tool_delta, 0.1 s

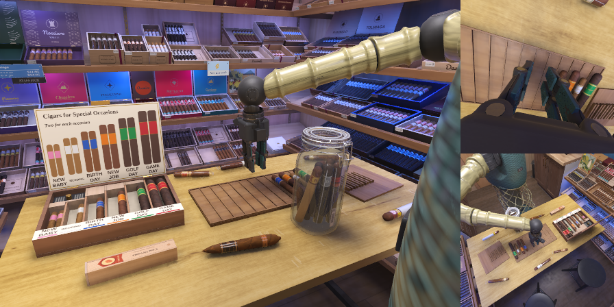R 84 352 837, 8 99 7, 91 -10 40, 27. Base. Camera 1189, 0 36 93, 100 -1 0

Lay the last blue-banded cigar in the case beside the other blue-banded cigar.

R490547509498498500497 B500500500
